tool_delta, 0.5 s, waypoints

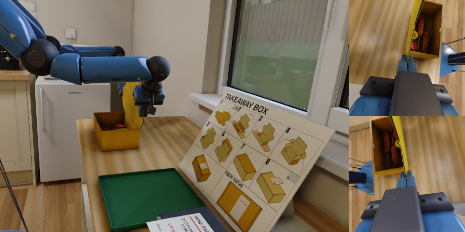R -94 255 971, -23 77 60, 93 -1 36, 6. L -225 255 1306, 25 77 -59, -93 1 -37, 6. Base. Camera 417, 2 26 97, 100 -7 0

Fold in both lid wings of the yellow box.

R503477504469500536494 L504523504531500463494 B500500500
